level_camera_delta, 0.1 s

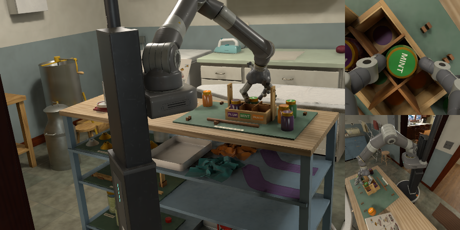R 363 541 1840, -9 91 40, 96 -3 28, 50, tips 0 -38 175, 30 98 175, 0 36 178, -30 97 174. Base. Camera 645, -2 31 95, 100 8 0

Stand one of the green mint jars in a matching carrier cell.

R499496499500500500505t500495501i500500500m500500500r500500500 B500500500
